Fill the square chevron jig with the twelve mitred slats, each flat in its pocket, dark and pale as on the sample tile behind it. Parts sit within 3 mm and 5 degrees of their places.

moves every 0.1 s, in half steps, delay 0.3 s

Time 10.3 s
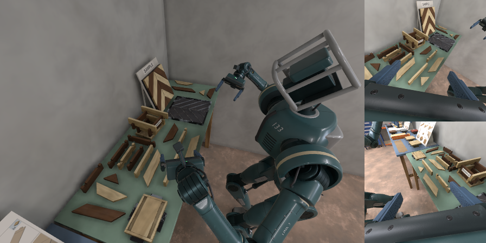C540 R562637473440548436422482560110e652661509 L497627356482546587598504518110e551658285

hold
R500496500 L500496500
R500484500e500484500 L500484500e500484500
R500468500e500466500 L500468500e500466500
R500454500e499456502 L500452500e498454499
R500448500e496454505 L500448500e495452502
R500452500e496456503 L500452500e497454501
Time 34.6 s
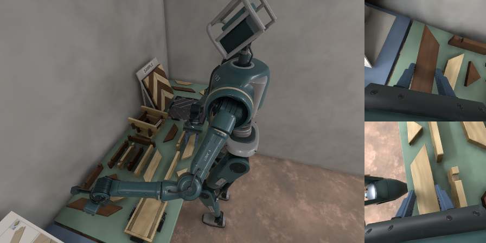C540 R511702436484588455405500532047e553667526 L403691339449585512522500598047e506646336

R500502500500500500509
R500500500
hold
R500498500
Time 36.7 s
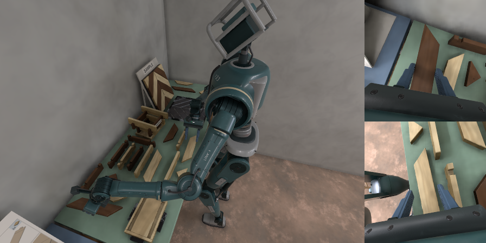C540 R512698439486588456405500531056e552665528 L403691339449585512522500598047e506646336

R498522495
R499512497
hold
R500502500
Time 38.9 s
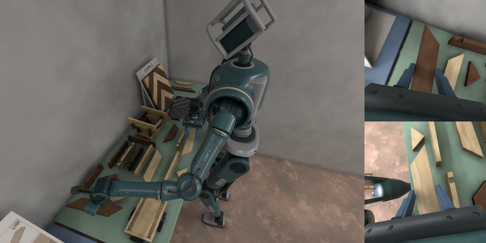C540 R511691436486588455405500530047e548665525 L403691339449585512522500598047e506646336

R446448516500502500500
R429442537500506500500
R424448562499512497500
R429460579499518497500
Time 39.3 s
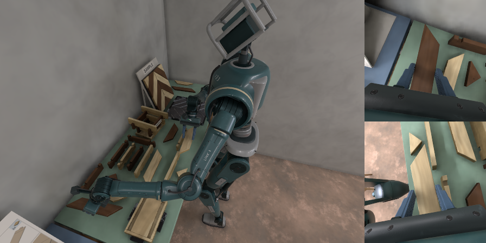C540 R504684437486588455405500531047e543663524 L403691339449585512522500598047e506646336

R440470593498520499500
R453476604498518499500
R466484608499516497500
R476488611501516498500
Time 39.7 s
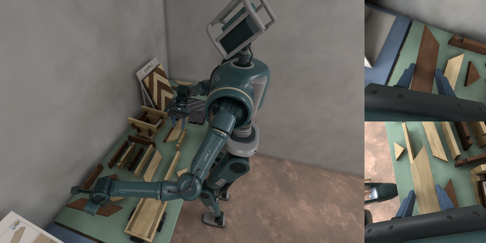C540 R489675453482588456409502542047e540656533 L403691339449585512522500598047e506646336

R486492613500514500500e552480558
R496494615498514499500
R506500613499514497500
R514502615501514498500
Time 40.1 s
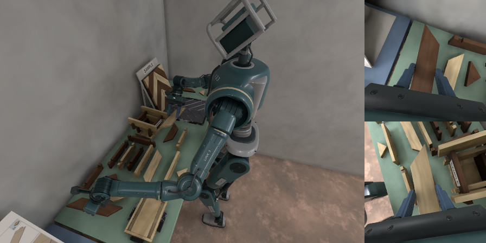C540 R484672477477588458414503552047e548651546 L403691339449585512522500598047e506646336

R524506613499514497500
R532508610498514499500
R541512606498514499500
R549516603499516497500
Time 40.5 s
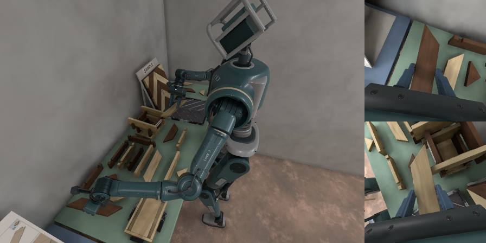C540 R487672501475588460420505560047e564645558 L403691339449585512522500598047e506646336

R556522597499518497500
R561530591499520497500
R563540587498524499500
R557548585496526498500
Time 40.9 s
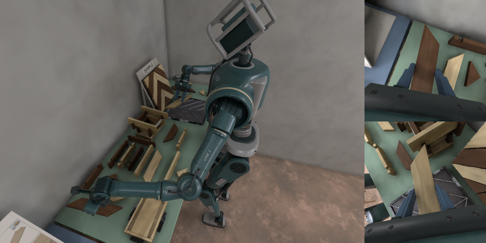C540 R497675523471588462428506569047e585633566 L403691339449585512522500598047e506646336

R535556590497528496500
R510556596497528496500
R499556586496526498500
R499550568498524499500
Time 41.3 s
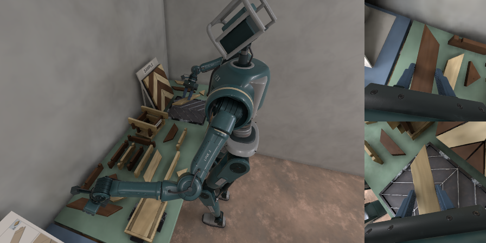C540 R508684542465587466442508581047e599615569 L403691339449585512522500598047e506646336

R499538539501516498500
R499526521501508498500
R499514506
hold
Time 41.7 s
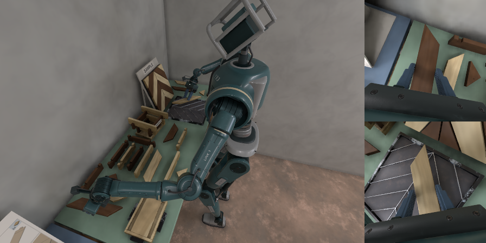C540 R508695556461587470456510589047e599618568 L403691339449585512522500598047e506646336

hold
hold
R502504501
R501508503501500503500
R500516500
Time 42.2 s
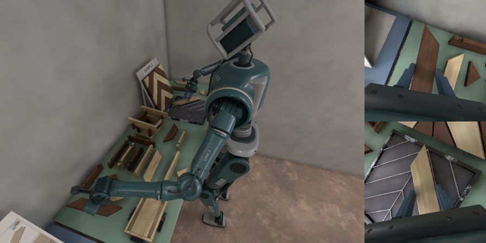C540 R508697557461587471457510590047e599620568 L403691339449585512522500598047e506646336

R498522499
R500518500
R500508500
R501502503
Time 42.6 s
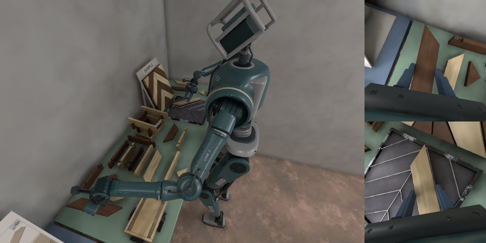C540 R508700557460587471456510590047e599622567 L403691339449585512522500598047e506646336

R500502504503500499500
R500504504511500501500
R499508502516500503500
R500506500515500505500
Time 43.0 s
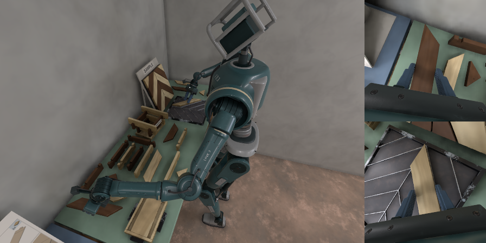C540 R508701558460587472457510590047e599623567 L403691339449585512522500598047e506646336

R500506500509500504500
R500504500
R500504500502500501500
hold
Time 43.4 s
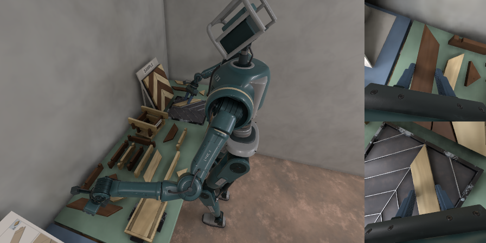C540 R508702557458588480457500590047e599621568 L403691339449585512522500598047e506646336

hold
R500504500500500500510
R500504500500500500509
hold
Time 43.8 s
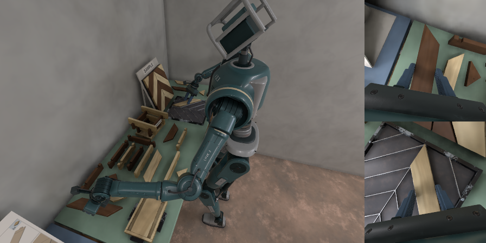C540 R508702557457588481457499590047e599621568 L403691339449585512522500598047e506646336

hold
R500496500 L502496501
R499486502 L506476505
R501474503500502500504 L514454513
R502470510500510500500 L531436532
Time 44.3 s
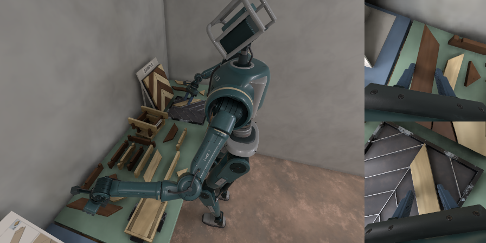C540 R508703557457588481457499590056e599621568 L403691339449585512522500598047e506646336

R501470525498522499500 L550430553
R503470555497532501500 L563434568e539494474
R505472582499536502500 L569442575e535500481
R507478601499536502500 L569452579e527502489
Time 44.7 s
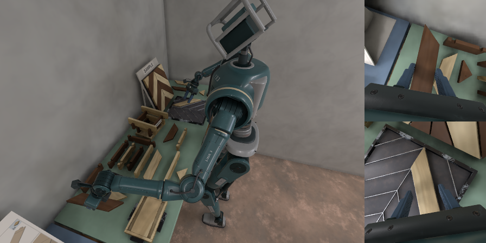C540 R508697559456588483461499592060e600615569 L408681344449585511521500598047e511643330

R508484610499534502500 L569458584e520504494
R507488616499532502500 L565462591e508508502
R505494615500532504500 L557468595501502498500
R503498614500532504500 L535472603498510499500
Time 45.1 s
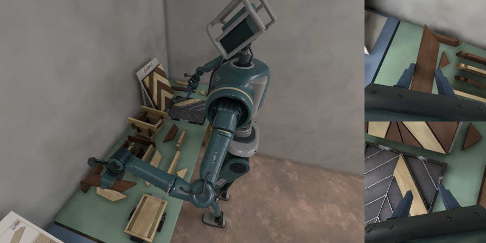C540 R510691577452587494486500599060e600605570 L422669360449585511521500598047e517644327

R502502612501534503500 L513476612498518499500
R499508595500534500500 L502482618498520499500
R496512573502530501500 L502486618500518500500e437524568
R494514546502522501500 L508490619499518502500e445528574
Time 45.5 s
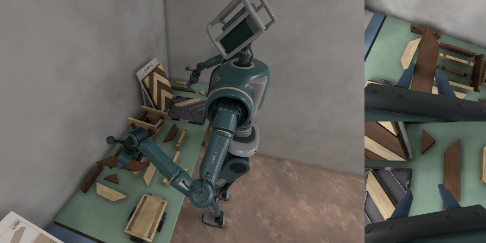C540 R511690601449586505510500600060e599611570 L432662381449585512526501597047e511645332

R493514523502512501500 L515494618499516502500e451524576
R496508509502506501500 L522496617500514500500e456516574
L528500613500512500500e457500562
R500500500 L536502610500512500500e456488550
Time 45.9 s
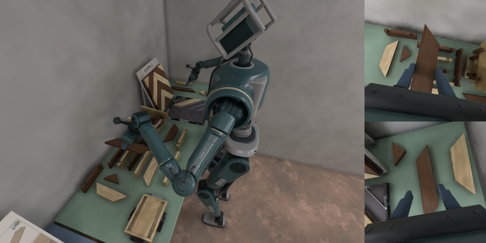C540 R510692615450585515529500596060e597620569 L433660406451586518538502592047e499650347

L543502609500512500500e454478547
L550504605500512500500e456480550
L556506602500512500500e459476554
L565508597500512500500e461472554
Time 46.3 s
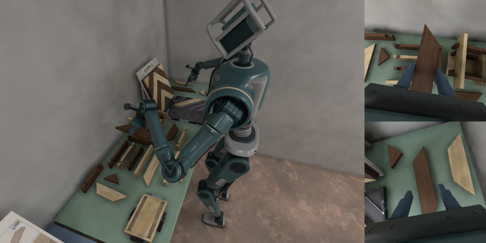C540 R510693615450585516530500595060e596621568 L439660430453586522546503589047e489648359

L569508593500512500500e462468557
L577510590498512499500e467472564
L581512585498512499500e470470568
L585514578500514500500e478474569
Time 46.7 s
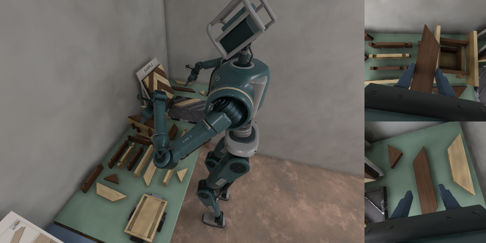C540 R510693615450585516530500595060e596621568 L451661451454585525553504585047e481643371

L590518571500514500500e483476569
L595520565498514499500e486476571
L599524558498516499500e493478574
L600530550497518501500e498482570
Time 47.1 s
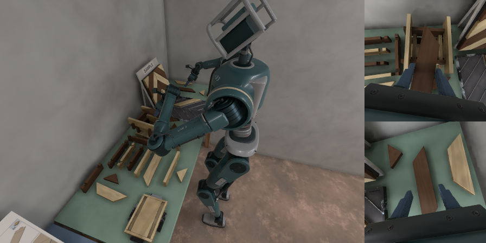C540 R510693615450585516530500595060e596621568 L469664469456586528561505579047e475637386

L599534547499520502500e509496569
L591540556497522501500e522512570
L578546568498524499500e532520573
L563548581497524501500
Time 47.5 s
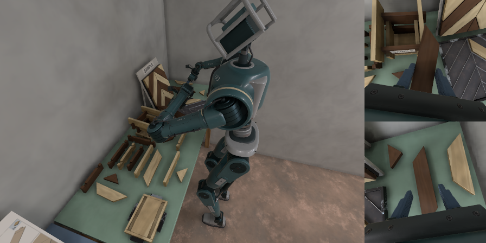C540 R510693615450585516530500595060e596620568 L490670481459586532570507571047e475634401

L551550593499524502500
L542550598499526502500
L537552595499526502500
L530552585500520500500
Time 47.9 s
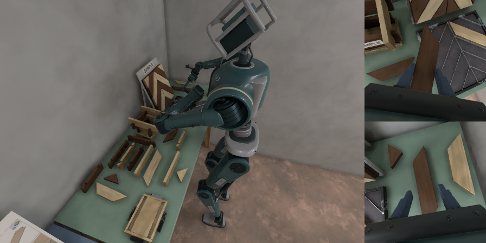C540 R510693615450585516530500595060e596620568 L505680497464586536581509558047e483637417

L523546568502512501500
L514536544502506501500
L507524523
L500512509
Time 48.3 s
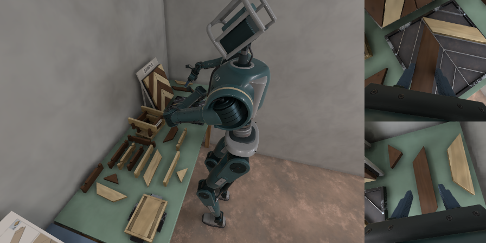C540 R510693615450585516530500595060e596620568 L513691515469586541589510545047e492639430

L499504502
hold
hold
R493502501 L502506490498498499500
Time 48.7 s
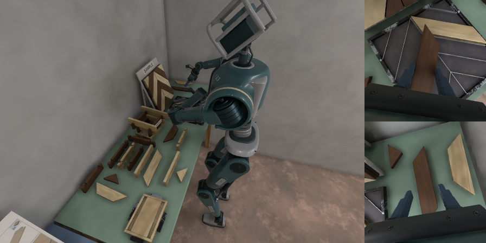C540 R510693615450585516530500595060e596620568 L514695520470586542589510544047e495640432

R486506502 L505510480
R480508504 L505514485
R479510503 L500514496500498500500
R480514506 L500518500
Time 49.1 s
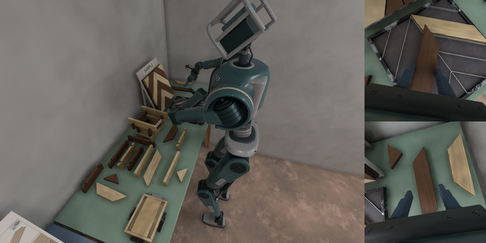C540 R508694616450585516530500595060e595622568 L515697518470586541589510544047e495641431

R482516505500498500500 L500522500
R483518503 L502518501
R486520502 L502508501
R488522501 L502502501
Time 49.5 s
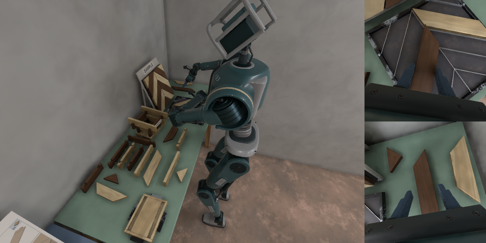C540 R504696617450585515530500595060e591628567 L515701517469586540589510545047e495643430

R492522503 L501502503
R493520501 L501504503505500494500
R497516501 L500506500510500487500
R498510499 L498506499510502487500
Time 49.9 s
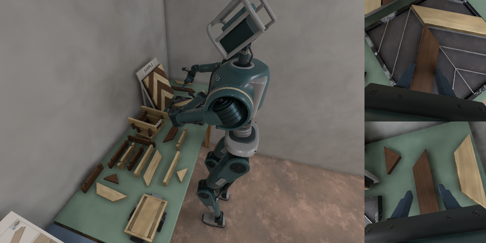C540 R502701617450585515530500596060e587632566 L515702518470586541589510545047e496643430

R499506502 L498504499506502492500
L500502500502500496500
hold
hold
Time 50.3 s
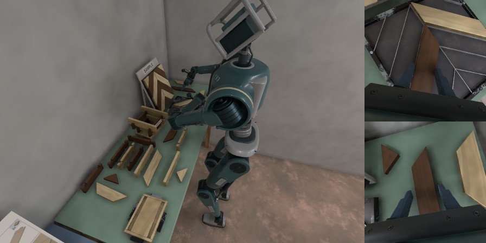C540 R501703617450585515530500595060e586634565 L515703518476586546589501545047e494645426

hold
R500498500
R500498500500500500479 L500500500500500500510
L500500500500500500509
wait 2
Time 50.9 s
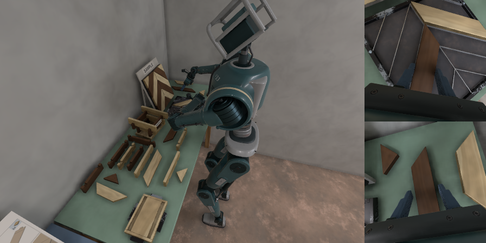C540 R501703617450585515530500595060e586634565 L515703518476586546589500545047e494645426

R500498500 L498498499
R500486500 L498488499
R500472500 L500474500
R502458501 L501466498
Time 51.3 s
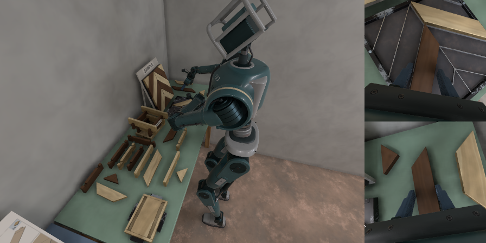C540 R501703617450585515530500595047e586634565 L515703518476586546589500545056e494645426

R501452498 L501466498
R500466500 L500478500
hold
hold
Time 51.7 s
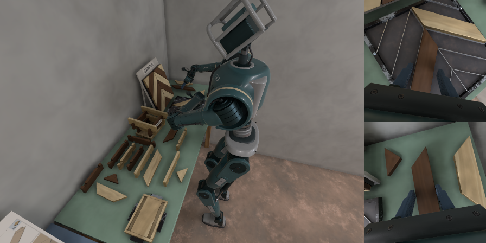C540 R501697617450585516530500595047e588629567 L515698517476586546589500545056e492643426

hold
R512484493 L494490488500508500500
R526468482 L489482473498518499500
R548458465 L474478443498522499500
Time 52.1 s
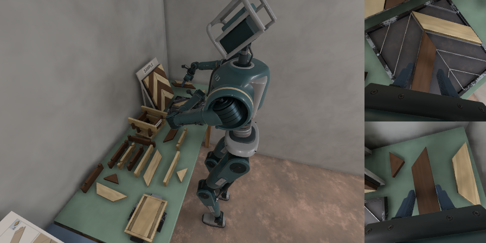C540 R501694617450585515530500595047e588629567 L515696518476586546589500545056e492643426

R563462446 L462480418498522499500
R567468428498490499500 L453484403498520499500e438472398
R565474418501482498500 L452488400498518499500e447468393
R567480419502478496500 L451492397498516499500e457468385
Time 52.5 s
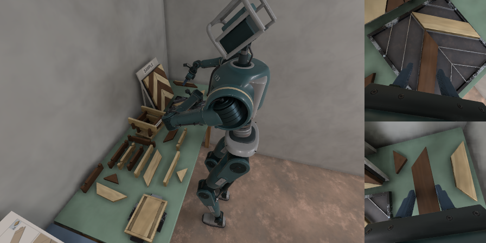C540 R508688612450585516530500595047e599610570 L511692509482586548594500534056e483640414

R567482419503476499500 L450494396498516499500e468466381
R561488414503474499500 L445494401498516499500e477462381
R554494410503474499500 L441496406498514499500e487458388
R543502410503472499500 L430498409498512499500e494452391
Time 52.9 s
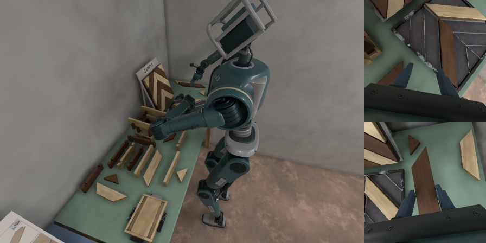C540 R522682595449586510517498599047e600582568 L501690487489587549598500522056e473633390

R529508416504468500500 L427498412498512499500e503450400
R506520427504464500490 L430498409498512499500e513452402
R485528442504464500500 L437498408500512500500e521454404
R478528454503472499500 L455500423500510500500
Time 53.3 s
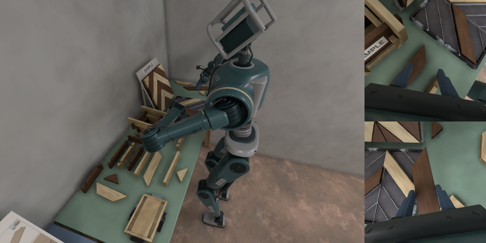C540 R533682577448586503498496600047e604575564 L487689468494587549599500512056e472623367

R480522464502480501500 L470500442500508500500
R483520465502484501500 L479500450498506499500
R482520467504486502500 L481500451497506501500
R484524459502482501500 L479502432499508502500
